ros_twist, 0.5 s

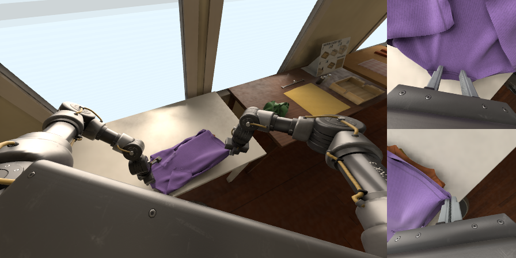R 484 -117 104, 0 0 -100, 2 -100 0, 3. L 261 303 13, 0 0 -100, -71 -70 0, 40. Base. Head 14 54. Camera 120 17 788, 56 14 -81, 25 -97 0

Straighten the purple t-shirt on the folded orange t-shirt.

right_twist: {linear: {x: 0.013, y: 0.023, z: 0.007}, angular: {x: -0.01, y: -0.01, z: -0.60}}
right_gripper: {position: 0.003}
left_twist: {linear: {x: 0.000, y: 0.000, z: 0.000}, angular: {x: 0.00, y: 0.00, z: 0.00}}
left_gripper: {position: 0.040}
cmd_vel: {linear: {x: 0.000, y: 0.000}, angular: {z: 0.000}}
head: {pan: 0.00, tilt: 0.00}
